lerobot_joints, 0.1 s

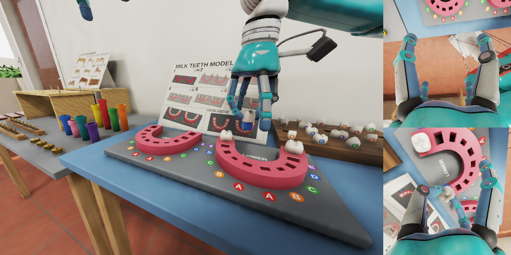R joints 77 57 -55 118 94 -101 4, 401 -197 917, 0 -1 -100, 30 96 -1, 18, tips 0 -16 123, 75 0 122, 0 15 123, -76 0 122. L joints 118 48 -73 98 -59 98 -11, 391 91 1090, 0 0 -100, 0 -100 0, 126, tips 0 73 123, 73 0 123, 0 -73 123, -73 0 123. Torso joints 348. Base. Head -13 19. Camera 169 -21 980, 92 -21 -33, -22 -97 0
{"right_j1.pos": 77.2, "right_j2.pos": 57.4, "right_j3.pos": -55.2, "right_j4.pos": 118.2, "right_j5.pos": 94.2, "right_j6.pos": -100.6, "right_j7.pos": 3.8, "right_grip.pos": 15, "right_thumb_x.pos": 0.0, "right_thumb_y.pos": -16.3, "right_thumb_z.pos": 123.0, "right_index_x.pos": 75.1, "right_index_y.pos": 0.0, "right_index_z.pos": 121.7, "right_middle_x.pos": 0.0, "right_middle_y.pos": 15.5, "right_middle_z.pos": 123.1, "right_ring_x.pos": -75.7, "right_ring_y.pos": 0.0, "right_ring_z.pos": 121.9, "left_j1.pos": 118.1, "left_j2.pos": 48.1, "left_j3.pos": -72.8, "left_j4.pos": 97.9, "left_j5.pos": -59.0, "left_j6.pos": 98.1, "left_j7.pos": -11.5, "left_grip.pos": 100, "left_thumb_x.pos": 0.0, "left_thumb_y.pos": 72.7, "left_thumb_z.pos": 123.1, "left_index_x.pos": 72.8, "left_index_y.pos": 0.0, "left_index_z.pos": 123.1, "left_middle_x.pos": 0.0, "left_middle_y.pos": -72.8, "left_middle_z.pos": 123.1, "left_ring_x.pos": -72.8, "left_ring_y.pos": 0.0, "left_ring_z.pos": 123.1, "t1.pos": 348.2, "forward.pos": 0.0, "left.pos": 0.0, "turn_left.pos": 0.0, "pan.pos": -12.9, "tilt.pos": 19.3}

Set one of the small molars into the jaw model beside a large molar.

{"right_j1.pos": 80.0, "right_j2.pos": 52.1, "right_j3.pos": -57.1, "right_j4.pos": 115.3, "right_j5.pos": 93.2, "right_j6.pos": -100.2, "right_j7.pos": 14.6, "right_grip.pos": 3, "right_thumb_x.pos": 0.0, "right_thumb_y.pos": -4.7, "right_thumb_z.pos": 117.5, "right_index_x.pos": 75.8, "right_index_y.pos": 0.0, "right_index_z.pos": 121.4, "right_middle_x.pos": 0.0, "right_middle_y.pos": 0.4, "right_middle_z.pos": 115.3, "right_ring_x.pos": -75.4, "right_ring_y.pos": 0.0, "right_ring_z.pos": 122.1, "left_j1.pos": 118.3, "left_j2.pos": 48.1, "left_j3.pos": -72.6, "left_j4.pos": 97.7, "left_j5.pos": -58.8, "left_j6.pos": 98.3, "left_j7.pos": -11.5, "left_grip.pos": 100, "left_thumb_x.pos": 0.0, "left_thumb_y.pos": 72.7, "left_thumb_z.pos": 123.1, "left_index_x.pos": 72.8, "left_index_y.pos": 0.0, "left_index_z.pos": 123.1, "left_middle_x.pos": 0.0, "left_middle_y.pos": -72.8, "left_middle_z.pos": 123.1, "left_ring_x.pos": -72.8, "left_ring_y.pos": 0.0, "left_ring_z.pos": 123.1, "t1.pos": 346.1, "forward.pos": 0.0, "left.pos": 0.0, "turn_left.pos": 0.0, "pan.pos": -12.9, "tilt.pos": 19.3}
